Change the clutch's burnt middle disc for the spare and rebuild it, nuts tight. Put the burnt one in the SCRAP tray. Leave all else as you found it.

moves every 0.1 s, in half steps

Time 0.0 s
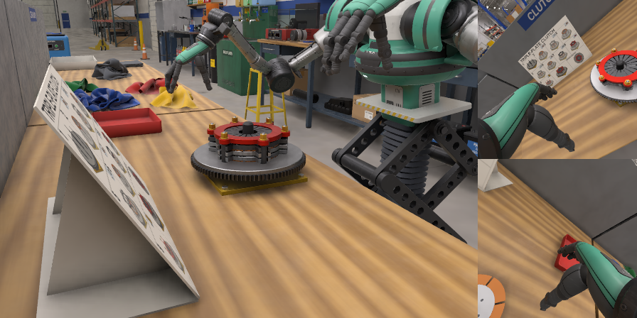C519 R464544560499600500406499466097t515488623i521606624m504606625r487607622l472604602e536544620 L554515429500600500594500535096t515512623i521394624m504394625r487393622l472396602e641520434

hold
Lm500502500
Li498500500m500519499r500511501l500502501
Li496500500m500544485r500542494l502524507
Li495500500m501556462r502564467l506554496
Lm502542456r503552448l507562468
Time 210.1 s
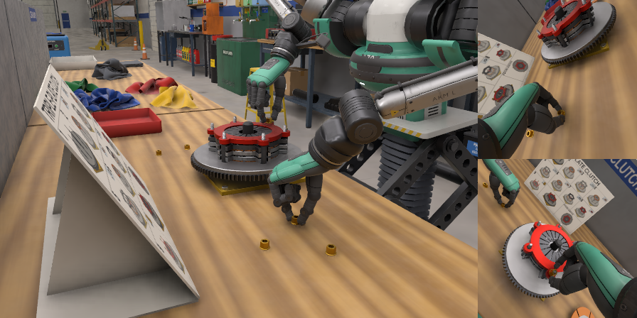C519 R520551492500600500417500445009t515530625i516564626m506544574r490540566l479539559e516464581 L527577414500600500580500440001t515464624i516442625m507455563r490457556l478458551e623498390

R503500496502604499500
R502502499502606499500e499490386
R502502499503606501500
R502500499504608500500e506506403
R503500501504608498500
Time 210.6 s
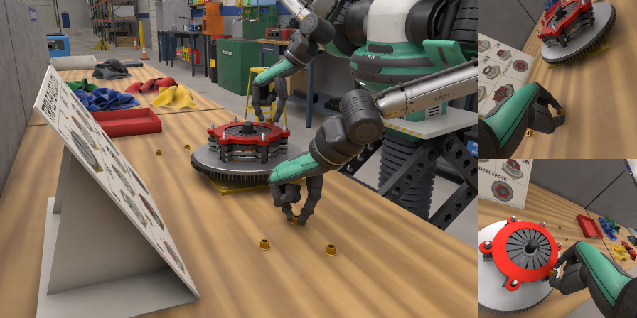C519 R519551492500600499407500538009t515530625i516564626m506544574r490540566l479539559e515463554 L528577414500600500580500440001t515464624i516442625m507455563r490457556l478458551e623498390

R503502501504608498500e504518434
R503502501504606498500e509512442
R503500501504574498500
R503500501501530497500
R501500502499506498500
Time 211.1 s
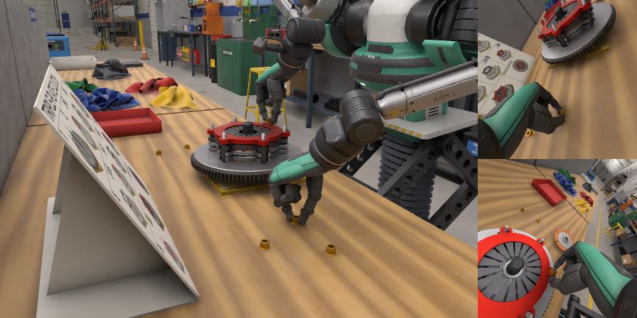C519 R520551492500600500447500585009t515530625i516564626m506544574r490540566l479539559e516466543 L528577414500600500580500440001t515464624i516442625m507455563r490457556l478458551e623498390

hold
Rt500503500i500498500 Lt502489496i502511496
Rt500506500i500494500 Lt501495499i501505499
R501500497500498500500t500506500 Lt500501500i500499500
R500500500500496500500t500506500i500494500 Lt500501500
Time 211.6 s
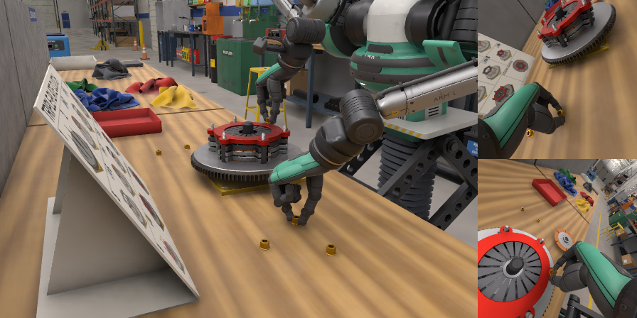C519 R520551492500600500446500584003t515535625i515561626m506544574r490540566l479539559e516466543 L528577414500600500580500440003t515466624i516441625m507455563r490457556l478458551e623498390

R500500500500494500500t500506499i500499499 Lt500502500i500498500
R502500499500488500500i501493498m500500499 Lt500502500i499498500
R502500499500476500500t501511496i502488496m500500497r500500497l500500498 Lt500504500i499495500
R500498500500446500500t501514495i503482494e503484519 Lt500505500i499495500
R500498500500414500500t501514495m500500497r500500497l500500497 L500500500t500505500i500495500
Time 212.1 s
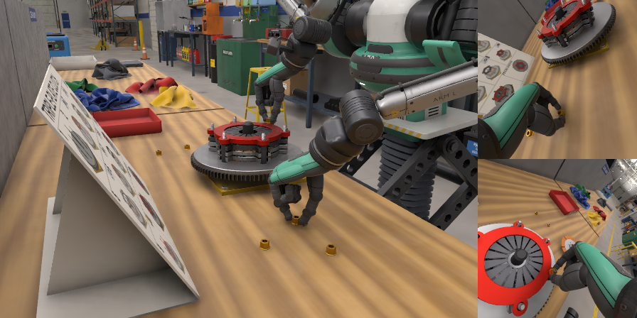C519 R520551492500600500423500564000t515537625i516559626m506544572r490540564l479540557e517464545 L528577414500600500580500440007t515468624i516437625m507455563r490457556l478458551e623498390

R500498500498398501500m500500497r500500497e500476557 L500488500t500505500i500495500
R498498501498394501500i503484494m500500497r500500497l501501498 L500470500
R498498501498394501500m500500497r500500497l501501498e496488589 L500456500t500501500i499500500m500501504r500501502l500501501
R499498498498396501500 L500452500m500501507r500502506l501502505
R499498498498398501500m500500497r500500497l500500498e500506603 L500458500m500502507r500502504l501502504
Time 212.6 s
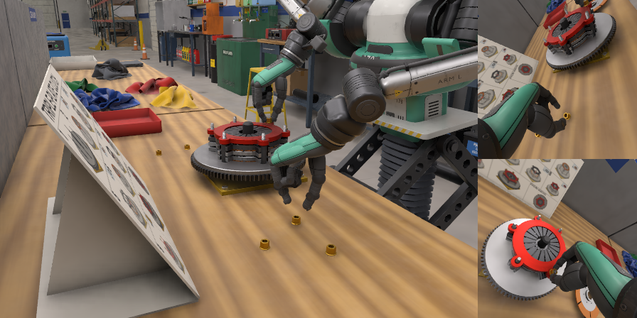C519 R520551492500600500404500473000t514536625i516559626m506544568r490540560l479540554e516461566 L528568414500600500580500440012t515472624i515434625m507457568r490458559l478460554e625498390

R499498498498402501500 L499466498t500499501m500502504r500503504l501502506
R499498498498410501500m500500497r500501497l500500498 L500480500m499501503r500502504
R499498498499416498500e504540589 L500494500l500500504
R499498498499420498500t503515495i502486495m500500497l500501498e500554582 Ll500500502
R499498498497424499500e499556564 Lm500499502r500500502
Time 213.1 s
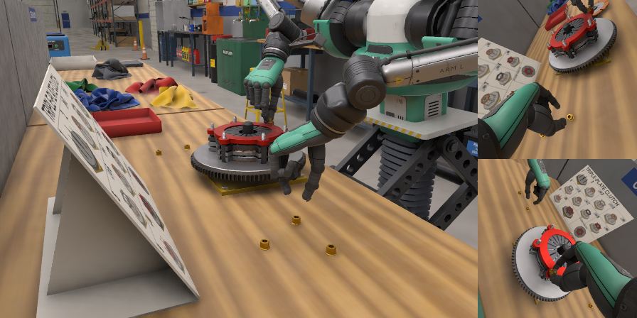C519 R520551492501600501452501412001t515535625i516558626m506544564r491541557l479541552e516469590 L528565414500600500580500440010t515471625i515434625m506458572r490461564l478461559e626497390

R499498498498428501500m500501498r499501499e499546544
R499498498498428501500 Lr500499501
R501498497498430501500e494542517 Lm500499501r500499501
R499498498498430501500r500502499 Lm500499501
R500498500500426500500 Lm500499501
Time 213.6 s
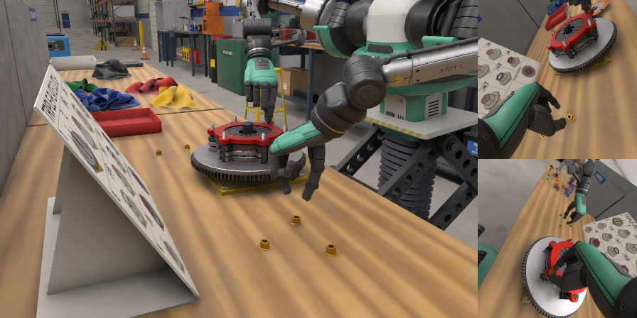C519 R519551492500600501515501401002t516535625i516558626m506545563r490543556l478541551e515480597 L528565414500600500580500440011t515471625i515434625m506457574r490460566l478461559e626497390

R502498499500418500500
R502498499499412498500
R502498499499406498500e472536449
R502498499500400500500t499516494
R502498499500396500500e473518419
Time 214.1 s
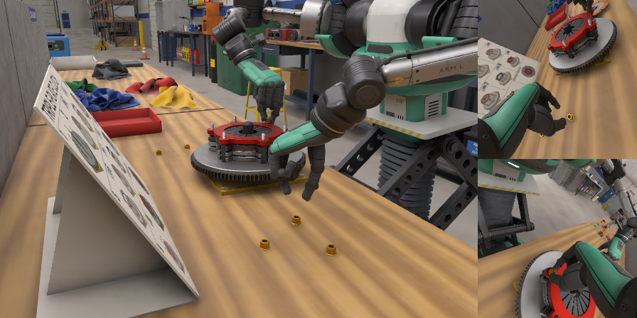C519 R519551492500600500583500445001t517536625i516558626m506545563r490543555l478541551e508491586 L528565414501600500580500440011t515471625i515434625m506457574r490460566l478461559e626497390

R502498499500394500500
R504498500500392500500e484506401
R504498500501390502500
R504500500501388502500e500488404
R504500500501388502500
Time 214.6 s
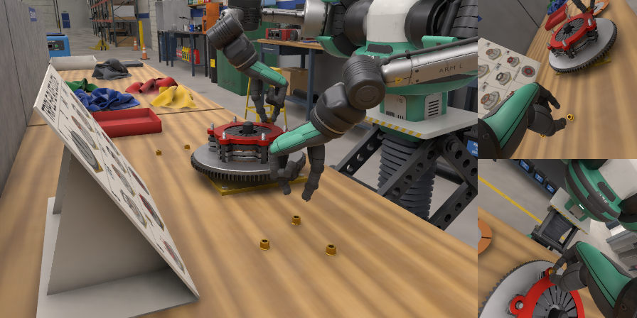C519 R520551492501600498592500539001t517536624i516559626m506545563r490543555l478541551e505492562 L527565414501600500580499440011t515471625i515434625m506457574r490460566l478461559e626497390

R503498501502390504500e509486422
R504498503502390504500e514472430
R502498504502390504500t499514495i503484494e517458445
R502498504502420504500
R501498502502464504500
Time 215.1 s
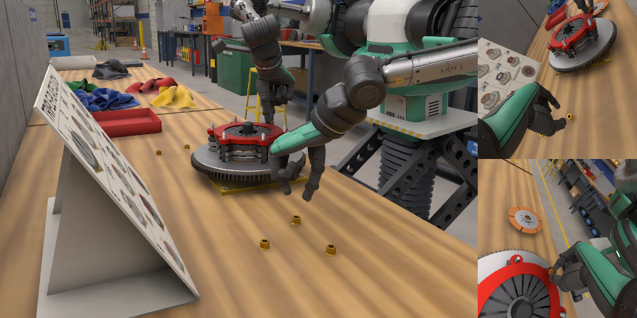C519 R520551492501600499532501595001t517536624i517559626m506545563r490543555l478541551e508486547 L528565414501600500580500440011t515471625i515434625m506457574r490460566l478461559e626497390

hold
hold
Rt498513496i501486495
R499498503501502502500t500506498i501494498
R499498503501512502500t501500500i501500500
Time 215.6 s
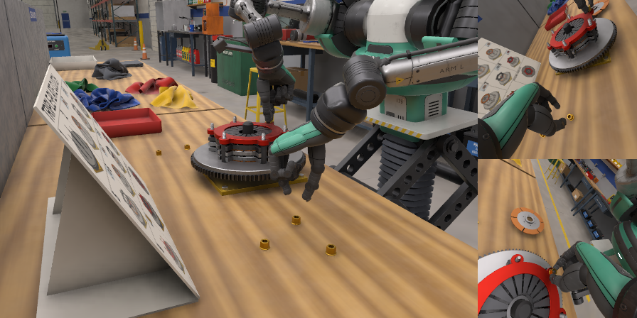C519 R520551492500600500532500595002t515535625i516559626m506545563r490543555l478541551e508486547 L528565414500600500580500440011t515471625i515434625m506457574r490460566l478461559e626497390

R500500500500528500500t501499500i501501500
R498500501500560500500t501499500i500502500e495504519
R498500501502590499500t500498500i499502500
R498498501502606499500t500497500i499504500e490506556
R498498501500608500500t500496499m500499505r500498504l500500503
